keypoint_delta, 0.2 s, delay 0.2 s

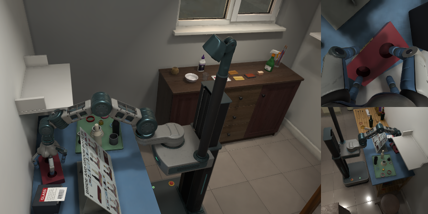R -507 1148 952, -9 100 -4, -89 -10 -45, 110, tips 0 -65 157, 64 0 157, 0 64 157, -64 0 157. Base. Camera 1211, 5 60 80, 100 -8 0

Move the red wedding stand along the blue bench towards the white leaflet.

R498513500506500502498502498t500500500i501500500m500501500r499500500 B500500500
